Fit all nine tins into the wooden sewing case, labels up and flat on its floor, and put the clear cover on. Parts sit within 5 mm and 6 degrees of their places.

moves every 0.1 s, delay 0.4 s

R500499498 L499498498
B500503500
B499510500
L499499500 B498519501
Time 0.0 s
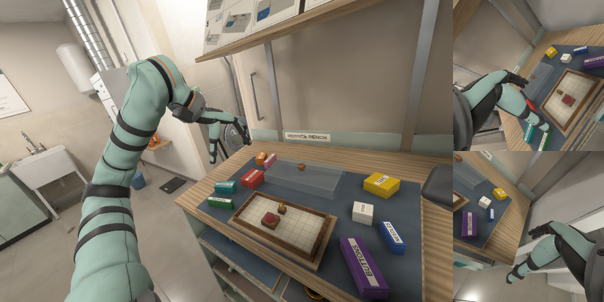C524 R553555267498600499584502554081t513490603i518589604m503590605e580506196 L493546343500600500417500444081t513510603i518411604m503410605e417549332 E557515

R496498502 B497529501
R496498503 B495538501
B494545502
B494552502
B494558502
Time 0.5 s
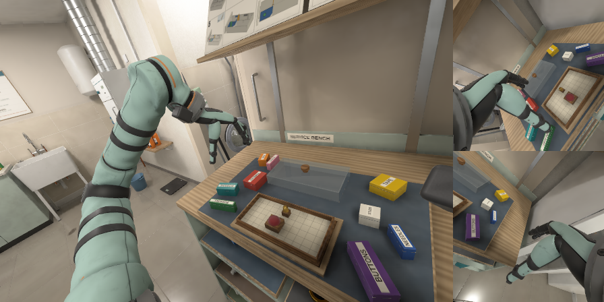C524 R552555267498600499584502554081t513490603i518589604m503590605e579506197 L493545343500600500417500444081t513510603i518411604m503410605e416550333 E557515

B493562502
B493565502
B493567503
B492567503
B492564502
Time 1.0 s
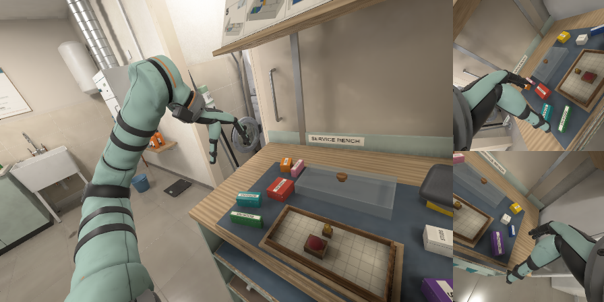C524 R553555267498600499584502554081t513490603i518589604m503590605e580506196 L493546343500600500417500444081t513510603i518411604m503410605e417550332 E557515

B493562502
B494557502
B494551502
B495544502
B496537501
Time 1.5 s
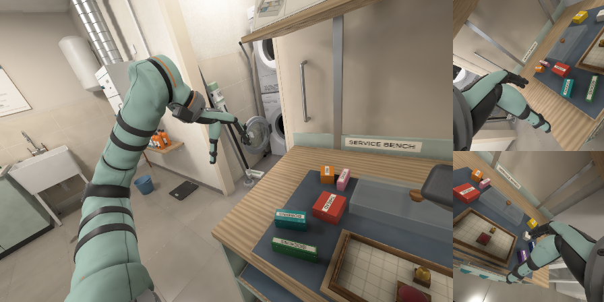C524 R553555267498600499584502554081t513490603i518589604m503590605e581506195 L493546343500600500417500444081t513510603i518411604m503410605e418549332 E557515

B497528501
B498519501
B499509500
hold
hold
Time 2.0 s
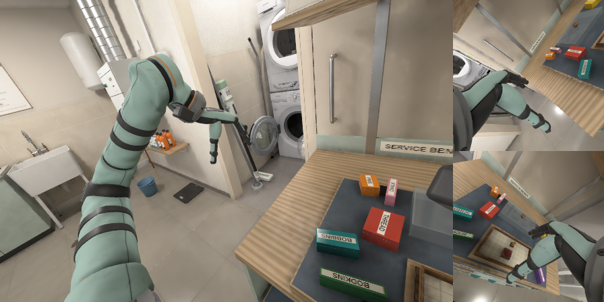C524 R553555267498600499584502554081t513490603i518589604m503590605e582506194 L493546343500600499417500444081t513510603i518411604m503410605e418549331 E557515

hold
hold
hold
L499499500
L500498502499500499500
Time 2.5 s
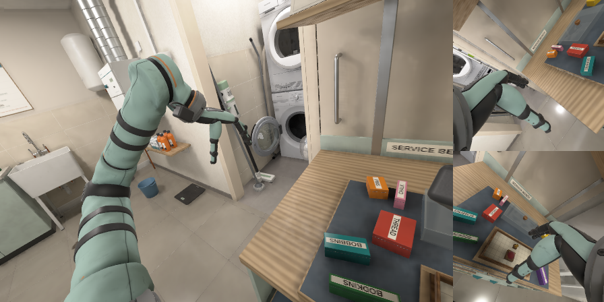C524 R553555267498600499584502554081t513490603i518589604m503590605e580506196 L493546343500600500417500444081t513510603i518411604m503410605e417549332 E557515

L499499508497501498500
L497502515496501496500e501513503
L497505523494502495500e504521506
L499510529492503493500e507523507
L500498499500500500500e500499500
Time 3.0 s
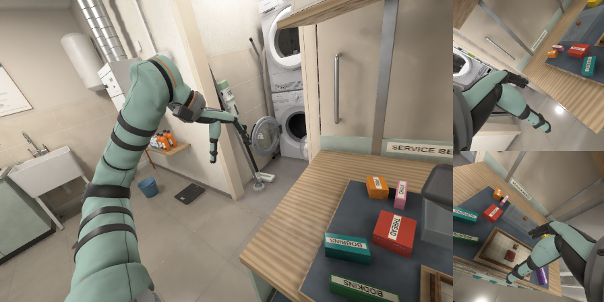C524 R553555267498600499584502554081t513490603i518589604m503590605e580506196 L493546345502600497417500444081t513510603i518411604m503410605e417550332 E557515

hold
hold
L499498497
hold
hold
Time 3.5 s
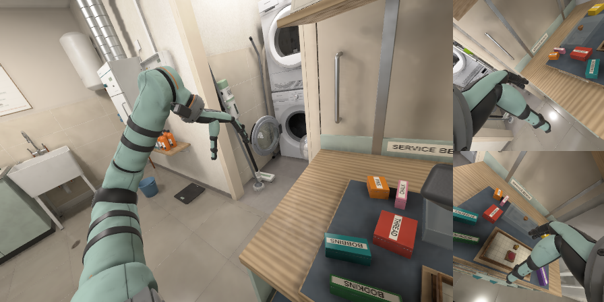C524 R553555267498600499584502554081t513490603i518589604m503590605e581506195 L493548350506600492416501445081t513510603i518411604m503410605e418555333 E557515

R502500497500502500500t500506501i500494501m500494500
R505502493500504500500t500511501i500489501m500488500
R512505488500506500500t500512501i500488501m500488500
R520510482500509499500t500511500i500490500m500489500
R527514478500511499500t500510501m500498500
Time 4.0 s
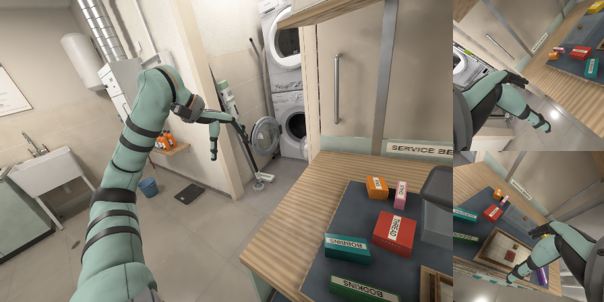C524 R553555267498600499585502553081t513491604i518587605m503588605e581506195 L492548351506600492416501445081t513510603i518411604m503410605e418555333 E557515

R531517475500512500500t500501500i500500499m500498500
R533520472500512500500t500503500i500499500m500498500
R533522472500511499500t501515499i500491500m500493500
R532523473500511499500t500500499i500498500m500498500
R532525472500512499500t500505500i500496500m500497500
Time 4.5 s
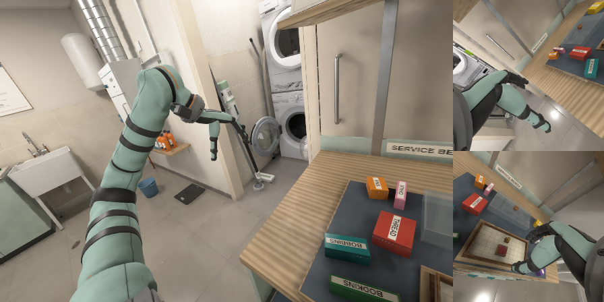C524 R565562258498600499593502537055t513507605i518573605m503576605e586510187 L492548351506600492416501445081t513510603i518411604m503410605e418555333 E557515

R533526472499512500500t499493500i500504500m500501500
R533525473499511500500
R533524473500511499500
R533523472500511499500
R532521473500511499500
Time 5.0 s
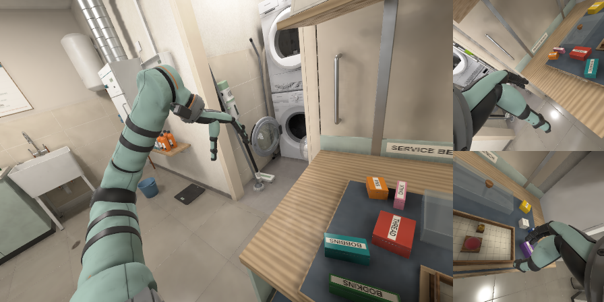C524 R584576243499600500599501516046t513512605i518569605m503571605e593518172 L492548351506600492416501446081t513510603i518411604m503410605e418555333 E557515

R531519474500511499500
R527516477500511499500
R521512482500511499500
R513507489500508499500
R506503494500504499500
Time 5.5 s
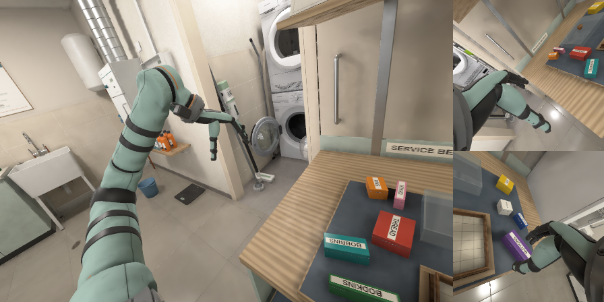C524 R603590229499600500600501494052t512507605i518572605m503572605e595527159 L492548351506600492416501446081t513510603i518411604m503410605e418555333 E557515

hold
R499499499
R499499499500500500500
hold
hold
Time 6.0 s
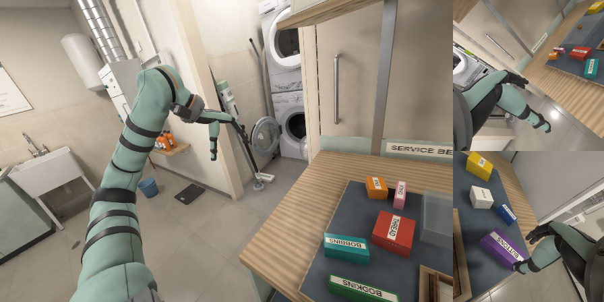C524 R609594224500600500598500482052t512507605i518572605m503572605e596529156 L492548351506600492416501445081t513510603i518411604m503410605e418555333 E557515

hold
hold
R499497498
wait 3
E491503
E469512
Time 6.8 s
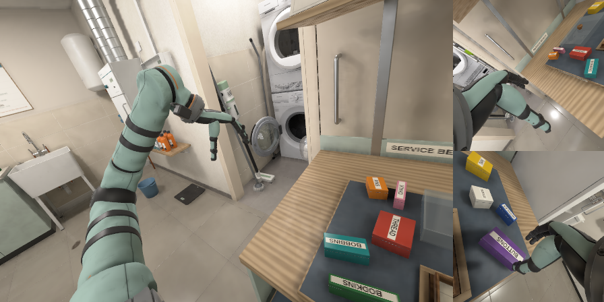C524 R609594223500600500598500483052t512507605i518572605m503572605e596529156 L492548351506600492416501446081t513510603i518411604m503410605e418555333 E557515

E437525
E405537
E379547
E364552
E363553
E374549
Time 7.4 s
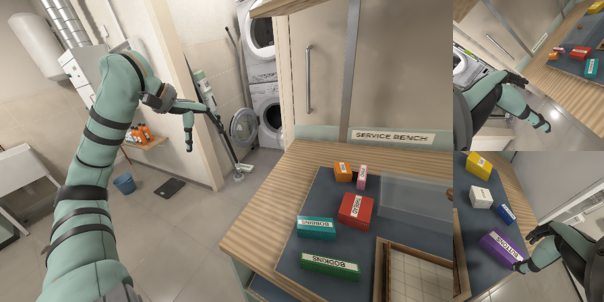C532 R608590248500600500600500505052t512507605i518572605m503572605e610526179 L466544345507600494431501428081t513510603i518411604m503410605e397552311 E545520

E397540
E430527
hold
hold
hold
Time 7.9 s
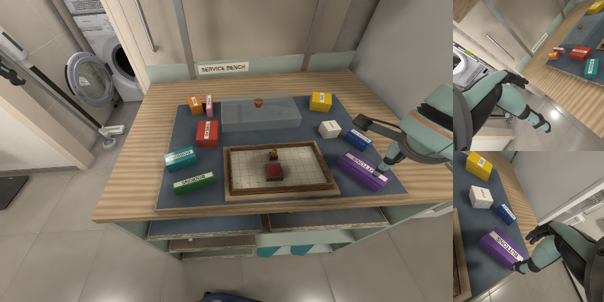C554 R572583312500600500574500567052t512507605i518572605m503572605e618518260 L400537297510600500492501400081t513510603i518411604m503410605e368544227 E504536

hold
hold
hold
hold
L500499499
L498500500500501499500
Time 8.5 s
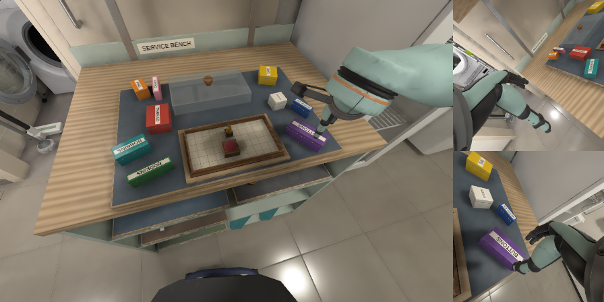C556 R561582321500600500565500576052t512507605i518572605m503572605e613517275 L392536284509600501505501400081t513510603i518411604m503410605e370543211 E497539

L494503503500502497500e499508503
L489507507501503495500e499513507
Re500501501 L484512511501504493500e499518509
L482517515501506491500e500522514
L484523521501509489500e501526519
L488530528502512488500e503529526
L496535537503514488500e506530533
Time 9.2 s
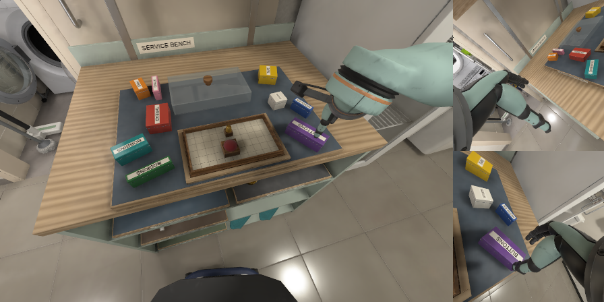C557 R561581320500600500565500576052t512507605i518572605m503572605e613517274 L387539287517598501500501400081t513510603i518411604m503410605e369548213 E497539

L507539545503516489500e511530542
L520540551504519491500e516527550
L534538556505522493500e521520555
L548534559506523495500e527513560
L560528558507524499500e532504562
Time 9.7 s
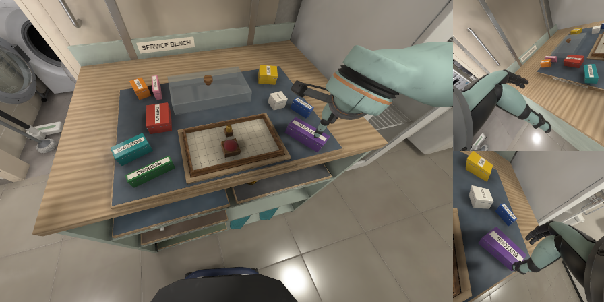C557 R561581320500600500565500576052t512507605i518572605m503572605e613517274 L384557306539592497476506403081t513510603i518411604m503410605e372563229 E497539

L568520554508525503500e537495560
L571512548509524506500e540486556
L569504540510523509500e542479550
L563498533510521511500e542474543
L555493527511519513500e541471535
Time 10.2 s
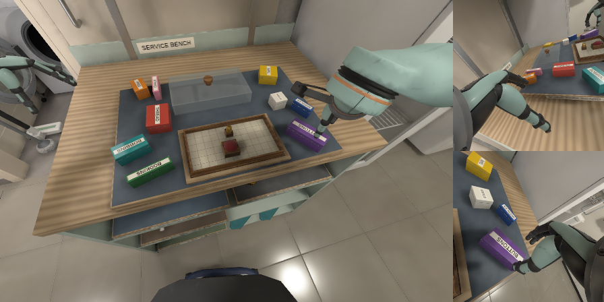C557 R561581320500600500565500576052t512507605i518572605m503572605e613517274 L410575337540590485436516425081t513510603i518411604m503410605e387567261 E497539

L546489521511516513500e538471528
L536487516510513512500e533473520
L526487512509510511500e528477515
L518488508507507509500e522482510
L511491504505505506500e516488506
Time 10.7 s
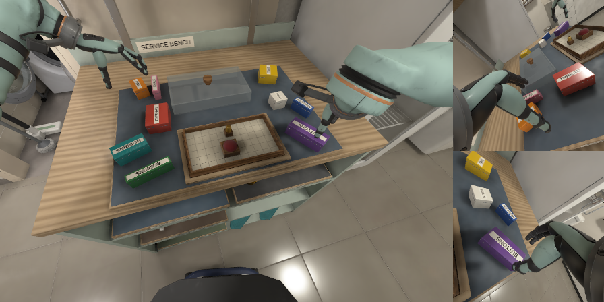C557 R561581320500600500565500576052t512507605i518572605m503572605e613517274 L441575356515598490409509459081t513510603i518411604m503410605e407553283 E497539

L504495501
hold
hold
hold
hold
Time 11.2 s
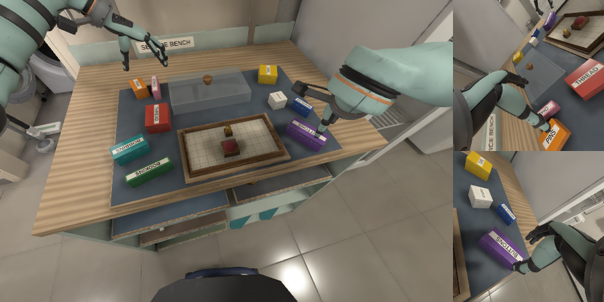C557 R561581320500600500565500576052t512507605i518572605m503572605e613517274 L450571362500600500404500471081t513510603i518411604m503410605e416544287 E497539

L500498497
L500497496
hold
L500498497
hold
hold
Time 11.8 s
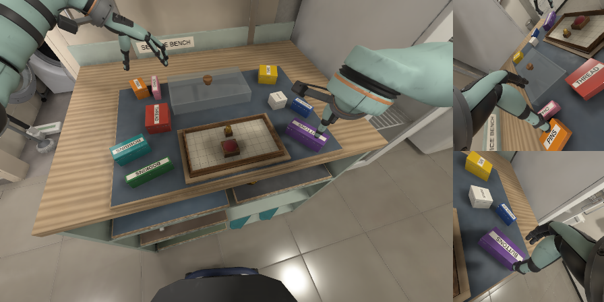C557 R561581320500600500565500576052t512507605i518572605m503572605e613517274 L450571361500600500404500471081t513510603i518411604m503410605e416544287 E497539

L500500498t500497501i500503501m500504500
L500501498t500491501i500509501m500509500
L500503498t500488501i500511501m500512500
L500505498t500488500i500512500m500512500
L500507498t500489500i500511500m500512500
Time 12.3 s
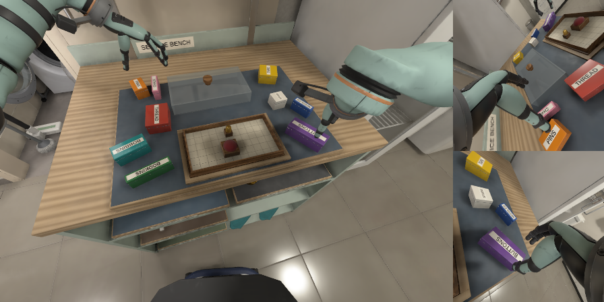C557 R561581320500600500565500576052t512507605i518572605m503572605e613517274 L450571361500600500404500471081t513510603i518412604m503411605e415544287 E497539

L500508498t500489500i500511500m500512500
L499509498t500487500i500511500m500512500
L499510499t500498500i500500499m500501500
L500511499t500493499i500503499m500502499
L500512498t500498500i500504500m500504500
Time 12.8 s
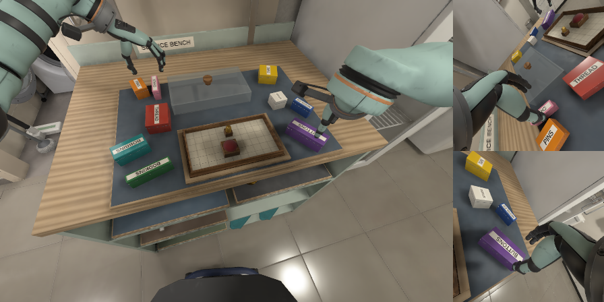C557 R561581320500600500565500576052t512507605i518572605m503572605e613517274 L450575361500600500404500471049t513492605i518430606m504430605e415547287 E497539

L500512498t500496500m500505500
L500512498t500499500i500501500m500500501
L500512498t500492499i500504500m500502500
L500510498501500500500t500499500i500502500m500501500
L500509498t500494499i500505499m500504499
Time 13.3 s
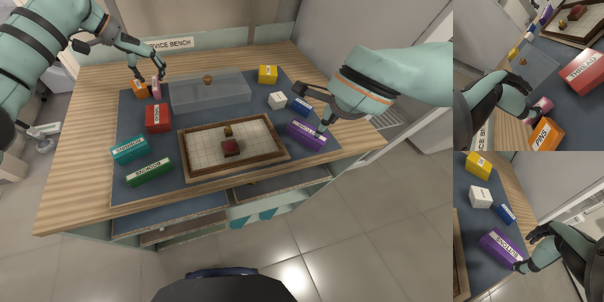C557 R561581320500600500565500576052t512507605i518572605m503572605e613517274 L450582361500600500404500471034t513484605i518438605m504438605e414551286 E497539

L500508498t500503500i500499500m500501500
L500506499
L500504499t500500501i500501500m500502500
L500502498t500497500i500504500m500505500
L500501498t500496500m500505500
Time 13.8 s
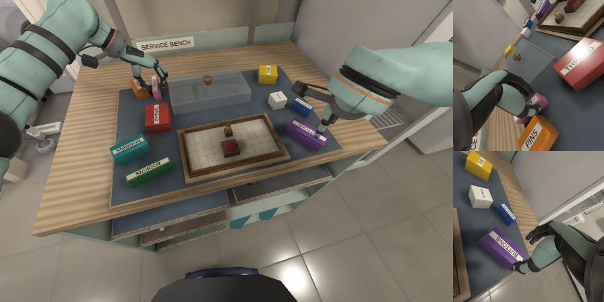C557 R561581320500600500565500576052t512507605i518572605m503572605e613517274 L450588361500600500404500471026t513479604i518442605m504440605e413555286 E497539

Lt500495500i500504500m500505500
Li500504500m500505500
L500498498t500496500i500504500m500505500
Lt500501500i500504500m500500499
Lm500499499
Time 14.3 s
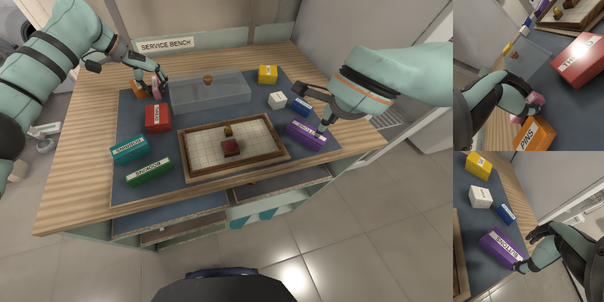C557 R561581320500600500565500576052t512507605i518572605m503572605e613517274 L450590361500600500404500471020t513477604i518444605m504445605e413556286 E497539

Lt500493498i500502499m500503499
Lt501486496i500505498m500505499
Lt501483495i500507497m500506498
R501498499 L500497498i499508497m500506498
R506497497 L500494498t501486496
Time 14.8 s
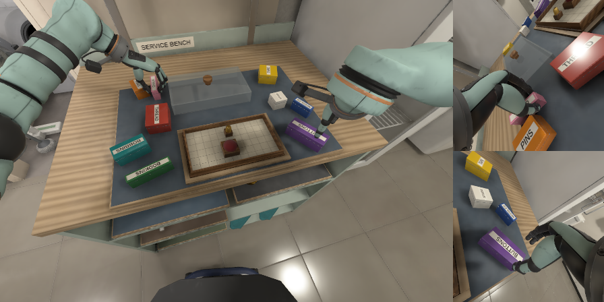C557 R561581320500600500565500576052t512507605i518572605m503572605e613517274 L449590361500600500404500471017t513477604i518448605m504447605e413556286 E497539

R513496495 L501489498500499500500
R526493492 L504483496500496500500
R537491489 L508478494500492500500
R541491488 L515475490500487500500
R540491488 L521475486500483500500e486488493
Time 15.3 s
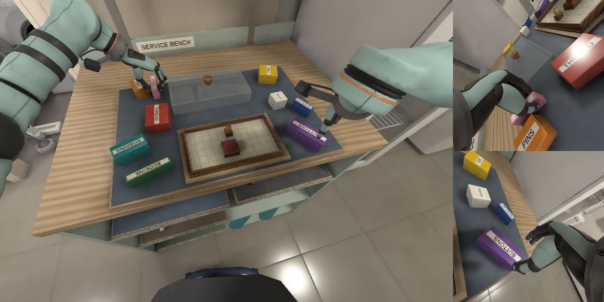C557 R564580319500600500565500576052t512507605i518572605m503572605e615517271 L450588361500600500404500470014t513475604i517448605m503448605e413555285 E497539

R529491491 L526478484500482500500
R517493495 L530480482500482499500
R508496498 L531483482500482499500
L530485482500482499500
L531486481500482499500
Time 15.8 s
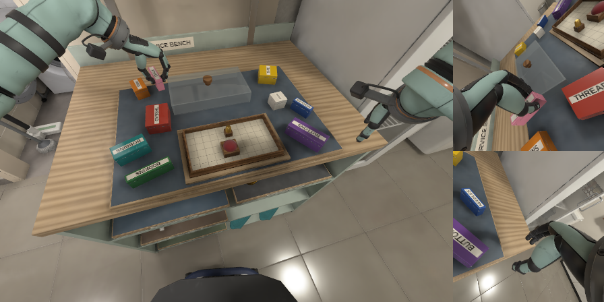C557 R584577315500600500565500576052t512507605i518572605m503572605e628521251 L459577356499600500415499447014t513475604i517448605m503448605e406549282 E497539

R499498498 L531487481500482500500
L531490481500481500500
L531492481500481499500
L531494481500482499500
L531497481500482500500
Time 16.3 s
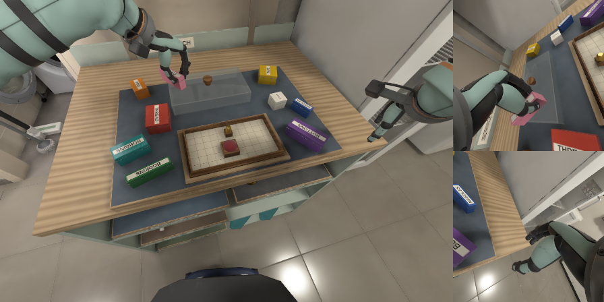C557 R586576314500600500565500576052t512507605i518572605m503572605e629522249 L477569347499600500439500421014t513475604i517448605m503448605e406540282 E497539

L531499481500482500500
L531500481500482499500
L531502481500481499500
L531505481500481500500t500486496m500507497
L531507481500482500500
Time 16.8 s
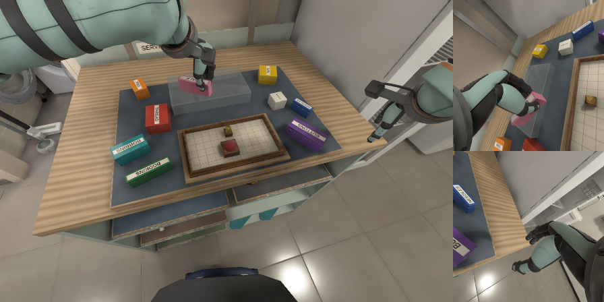C557 R586576314500600500565500576052t512507605i518572605m503572605e629522249 L494568337499600500470500405014t513475604i517448605m503448605e418531287 E497539

L530508482500482499500
L527511483500482500500
L523513485500482500500
L516515489500485500500
L509515493500490500500
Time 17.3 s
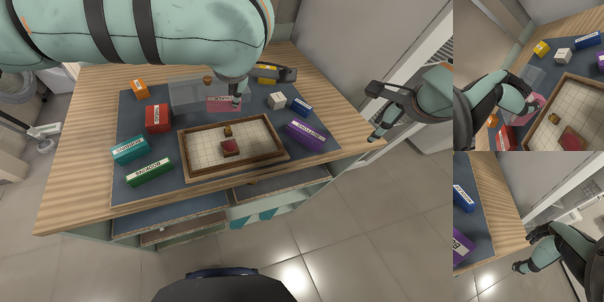C557 R586576314500600500565500576052t512507605i518572605m503572605e629522249 L512572327500600500506500400014t513475604i517448605m503448605e439522290 E497539

L503510496500495499500
L500503498
hold
L499498499
hold
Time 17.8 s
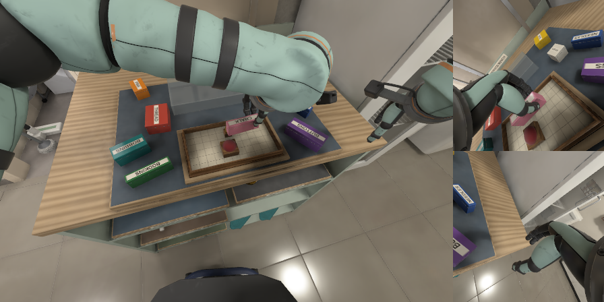C557 R586576314500600500565500576052t512507605i518572605m503572605e629522250 L520580323500600500529500404014t513475604i517448605m503448605e454521289 E497539

hold
hold
hold
R498498499 L498498500
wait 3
R499498499 L499499498500501502500
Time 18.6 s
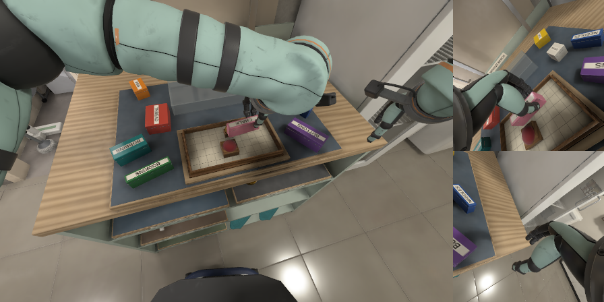C557 R586576314500600500565500576052t512507605i518572605m503572605e629521250 L520580323500600500529500404014t513475604i517448605m503448605e454521289 E497539

L500501498500504504500
L500501498499505504500
L499500499
L498501500
L498503500t499486496m501507497
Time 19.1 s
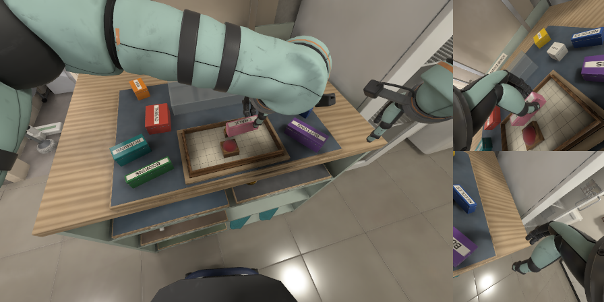C557 R585576314500600500565500576052t512507605i518572605m503572605e629521250 L520581323497600499526500403014t513475604i517448605m503448605e454521289 E497539

L499503500
L499503500
L499504499
L499504499
L499504499i501507498
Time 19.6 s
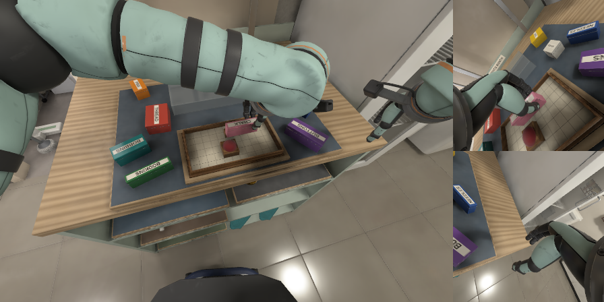C557 R585576314500600500565500576052t512507605i518572605m503572605e629521250 L520583323495600499524500403014t512475604i517448605m503448605e455523290 E497539

L499504498
L499504498
L499504499
L499504499
L499504499
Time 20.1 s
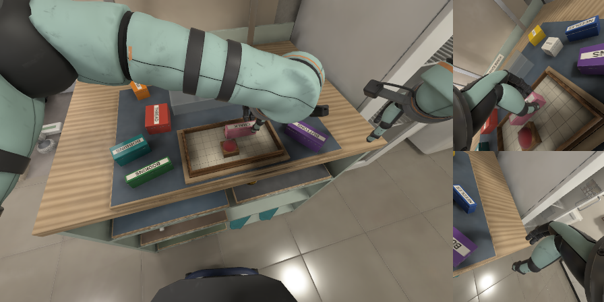C557 R585576314500600500565500576052t512507605i518572605m503572605e629521250 L520586323495600498524500403014t512475604i518448605m503448605e455524290 E497539

hold
hold
hold
R496498503500501500500t500505500i500495500m500495500 L499500499t500493498i499503499m500504498
R492499508i500490500 Lt500501500i500501500m500501500
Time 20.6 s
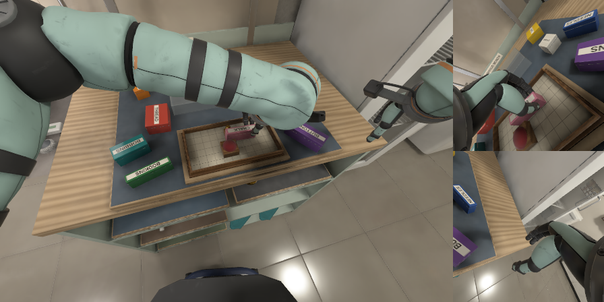C557 R585576314500600500565500576052t512507605i518572605m503572605e629521250 L520588323495600499524500403014t512475604i518448605m503448605e455526290 E497539

R487501516500502500500i500495500m500495500 Li500499500m500499500
R482503523500503500500t500504500i500495500m500495500 Lt500501500i501498500m500498500
R477504529500503500500t500504500m500495500 Lt500501500i500497500m500497500
R474504532500502500500t500504500 L499498499t500502500i500497500m500497500
R474503534501502500500t500503499i500497499 L499493499t500504500i500496500m500495500
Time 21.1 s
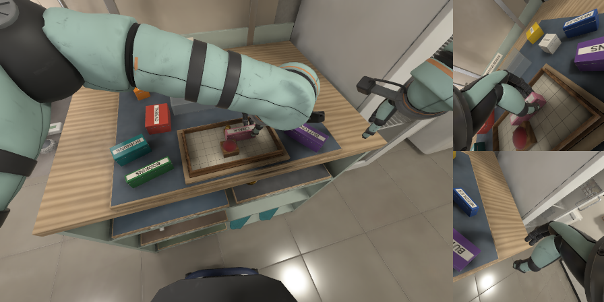C557 R582577318500600500566500575042t512511605i518565606m504567605e626520256 L520589323495600499524500403017t512477605i518447605m503448605e455526291 E497539

R474503534501502500500t501509498i500493499m500497499 L499486499t500503500i500497500
R474504533501502500500t500501500i500501500m500499500 L495481501500499500500
R475504531501502500500i500502500m500501500 L488479504501498500500t501502500i499497500m500498500
R480503525501502500500 L478480510501497499500t501507500i499492500m500493500
R485501519502502500500i500501500m500501500 L470483515500496499500t500512500i500487500m500487500
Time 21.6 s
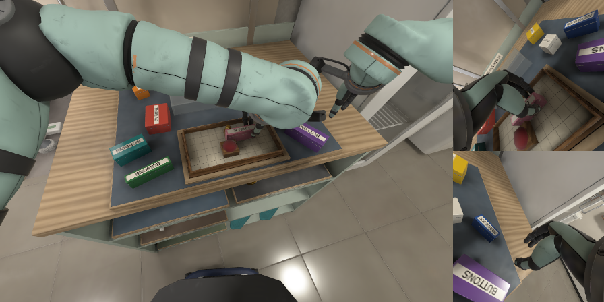C557 R569580336500600499570501571030t513518604i518560605m504562605e611519276 L520586323495600499524500403025t512480605i518443605m503442605e455524290 E497539

R491500510 L462487519500495499500t500516500i500484500m500484500
R496499503501501500500 L457490521501495499500t500517500i500483500m500483500
L456493522501495500500i500489500
L456495523500495500500
L456498523500495500500
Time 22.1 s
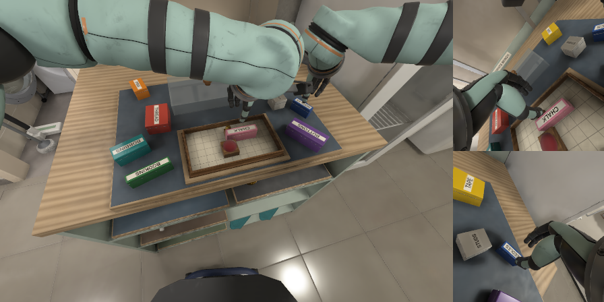C557 R559582349500600500573500569033t513517604i518562605m504562605e600521286 L507577330497600499530500405050t513491605i518429605m503429605e443520289 E497539

L455500523501495500500
L455501523501495500500
L456502522500495499500
L456503522500495499500
L456504522501495500500
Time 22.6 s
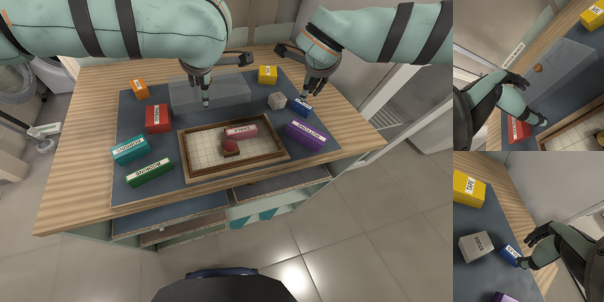C557 R559582349500600500573500568033t513517604i518562605m504562605e599521286 L482576343498600500539500408073t513503605i518418605m503418605e425523287 E497539

L456504522501496500500
L456504523501496500500
L457505522501495500500
L460505520501495499500
L468503516501496499500
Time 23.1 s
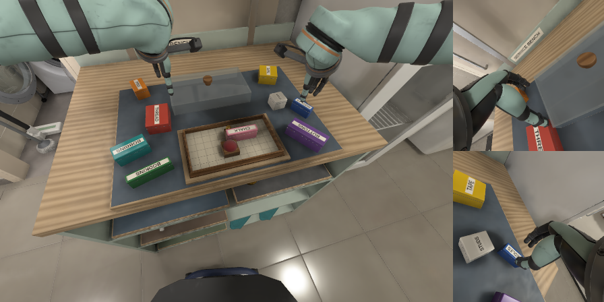C557 R559582349500600500573500568033t513517604i518562605m504562605e599521286 L458579356499600499547500412073t513503605i518418605m503418605e414528284 E497539

L476501512501496500500
L486501506
L495499502501499500500
hold
hold
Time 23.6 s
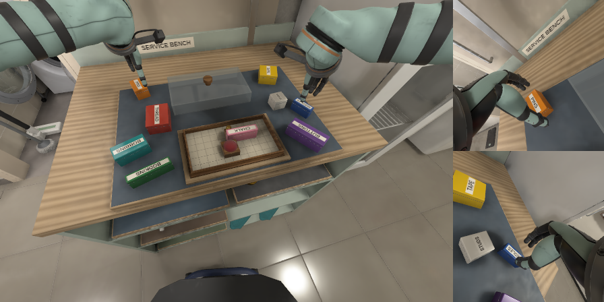C557 R559582349500600500573500568033t513517604i518562605m504562605e600521286 L438581367500600500554500416073t513503605i518418605m503418605e410533283 E497539

hold
R500499500
hold
L501499498
hold
L501498498
